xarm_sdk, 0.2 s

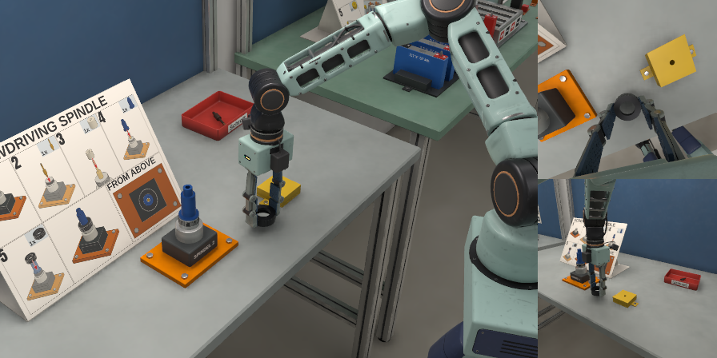R 502 -162 42, 1 1 -100, -58 -82 -1, 50. Camera 259 983 977, 16 -79 -59, -97 -22 3
arm.set_servo_cartesian([501.6, -162.4, 42.1, -179.3, 0.0, -35.3])
arm.set_gripper_position(307)

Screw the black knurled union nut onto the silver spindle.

arm.set_servo_cartesian([505.8, -159.4, 75.2, -179.3, 0.1, -35.2])
arm.set_gripper_position(248)
